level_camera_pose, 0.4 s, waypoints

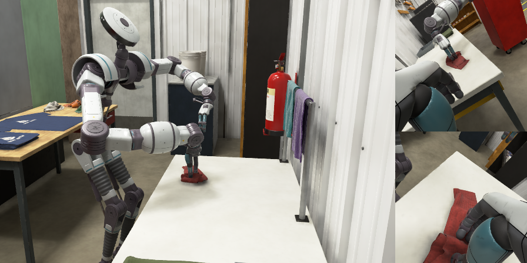R -28 676 1681, -1 99 -12, 12 12 99, 30, tips 22 35 152, 30 83 153, 6 87 153. L 36 579 2219, -3 98 -17, 13 17 98, 76, tips 21 -10 153, 30 -106 155, 6 -106 154. Base. Camera 1502, 0 26 97, 100 0 0
R493669670499599488512512599030t500500500i500500500m500500500 L509645805497598483513517598076t500500500i500500500m500500500 B500500500

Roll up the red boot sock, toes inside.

R493670671499600492512508599000t502526493i500483496m500488498 L509645805497599484513516598076m500501500
